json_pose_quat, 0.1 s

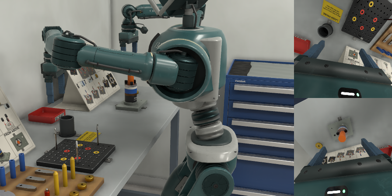R 293 -452 237, 0 -2 -100, 27 96 -2, 110. L 483 21 188, 0 0 -100, 0 100 0, 110. Base. Camera 28 1324 570, 10 -95 -28, -99 -10 1
{"right": {"position": [0.293, -0.452, 0.237], "rotation": [0.001, -0.135, -0.991, 0.010], "gripper": 0.110}, "left": {"position": [0.483, 0.021, 0.188], "rotation": [0.000, -0.001, 1.000, 0.000], "gripper": 0.110}, "base": [0.000, 0.000, 0.000]}

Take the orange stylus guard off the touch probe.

{"right": {"position": [0.285, -0.456, 0.231], "rotation": [0.004, -0.144, -0.990, 0.006]}}
